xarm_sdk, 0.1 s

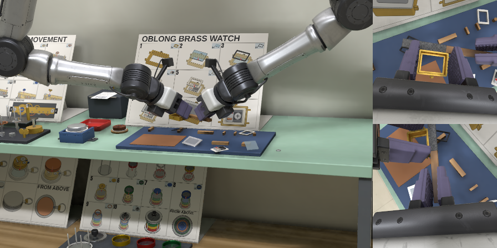R 263 -54 937, 39 71 -58, 88 -48 0, 11. L 282 20 937, 70 -41 -59, -51 -86 0, 45. Base. Camera -1285 -562 1331, 91 33 -25, 33 -94 -5
right.set_servo_cartesian([262.6, -54.0, 936.5, 179.5, -54.4, 61.6])
right.set_gripper_position(100)
left.set_servo_cartesian([281.7, 20.1, 936.6, -179.7, -53.9, -30.6])
left.set_gripper_position(405)
base.move(0.0, 0.0, 0.0)

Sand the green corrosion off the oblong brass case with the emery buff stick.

right.set_servo_cartesian([257.4, -62.1, 937.4, 179.7, -54.4, 61.8])
right.set_gripper_position(0)
left.set_servo_cartesian([281.1, 18.4, 936.4, -180.0, -54.0, -30.3])
left.set_gripper_position(316)
base.move(0.0, -0.2, 0.0)
